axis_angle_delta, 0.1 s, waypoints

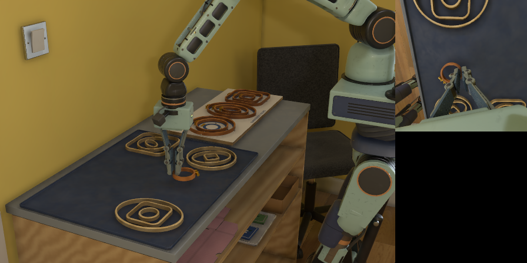R 455 376 54, 1 1 -100, 96 29 1, 7. Base. Camera -189 1521 693, 41 -83 -38, -89 -45 0

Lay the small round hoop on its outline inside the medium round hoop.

position: 0.3 -1.9 2.7; rotation: -0.01 0.08 1.00 6.5; gripper: 0.0
base: 0.0 0.0 0.0
